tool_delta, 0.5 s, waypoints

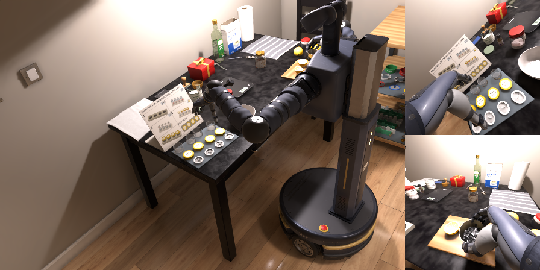R 520 1011 1966, -48 77 -42, -75 -12 65, 52, tips 16 13 125, 21 80 125, 4 80 125, -13 75 121, -28 75 109. L -116 934 1335, 0 100 0, 62 0 -79, 96, tips 15 12 123, 21 -106 124, 4 -106 125, -13 -107 122, -28 -104 102. Base. Camera 1875, -9 61 78, 99 15 0

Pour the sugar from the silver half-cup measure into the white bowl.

R600522573509493471485t501523496i499487499m500492499r500498500l500500500 L500500500 B500500500
